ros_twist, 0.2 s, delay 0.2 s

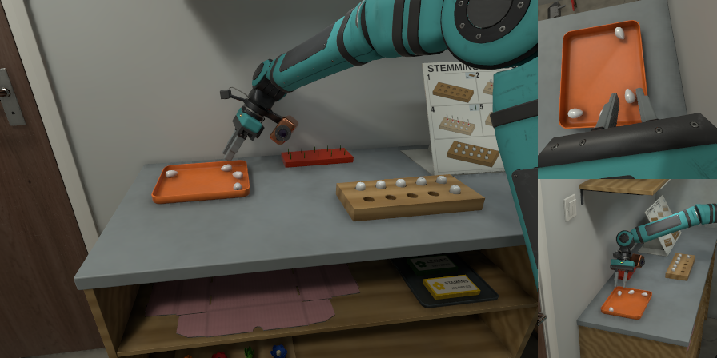R 893 179 848, 12 56 -82, 98 -20 0, 31. Camera 107 411 1155, 82 -37 -43, -42 -91 -3

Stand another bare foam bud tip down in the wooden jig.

twist: {linear: {x: 0.004, y: 0.002, z: -0.017}, angular: {x: 0.00, y: 0.00, z: 0.00}}
gripper: {position: 0.031}
